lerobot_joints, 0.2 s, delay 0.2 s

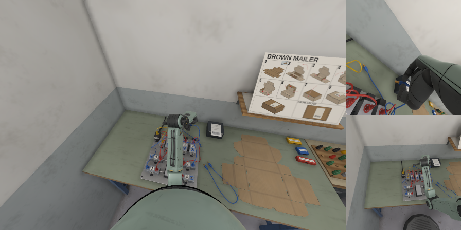R joints -6 16 115 -30 -88 7, 650 -51 183, 9 -34 -94, 94 -28 19, 0, tips 22 41 129, 25 66 131, 8 54 76, -14 52 68. Torso joints 713. Base. Head 7 46. Camera 110 9 835, 69 8 -72, 11 -99 0
{"j1.pos": -5.7, "j2.pos": 15.6, "j3.pos": 115.3, "j4.pos": -29.8, "j5.pos": -87.9, "j6.pos": 7.0, "grip.pos": 0, "thumb_x.pos": 21.9, "thumb_y.pos": 40.8, "thumb_z.pos": 129.2, "index_x.pos": 25.1, "index_y.pos": 65.7, "index_z.pos": 131.2, "middle_x.pos": 7.8, "middle_y.pos": 53.7, "middle_z.pos": 76.2, "ring_x.pos": -13.7, "ring_y.pos": 52.0, "ring_z.pos": 67.7, "t1.pos": 713.2, "forward.pos": 0.0, "left.pos": 0.0, "turn_left.pos": 0.0, "pan.pos": 6.6, "tilt.pos": 45.9}

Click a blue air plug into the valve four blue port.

{"j1.pos": -7.8, "j2.pos": 6.5, "j3.pos": 122.9, "j4.pos": -35.2, "j5.pos": -84.9, "j6.pos": -12.2, "grip.pos": 0, "thumb_x.pos": 22.9, "thumb_y.pos": 49.7, "thumb_z.pos": 125.1, "index_x.pos": 26.6, "index_y.pos": 57.0, "index_z.pos": 126.3, "middle_x.pos": 7.8, "middle_y.pos": 53.5, "middle_z.pos": 76.5, "ring_x.pos": -13.7, "ring_y.pos": 52.1, "ring_z.pos": 67.8, "t1.pos": 713.2, "forward.pos": 0.1, "left.pos": 0.0, "turn_left.pos": 0.0, "pan.pos": 6.6, "tilt.pos": 46.0}
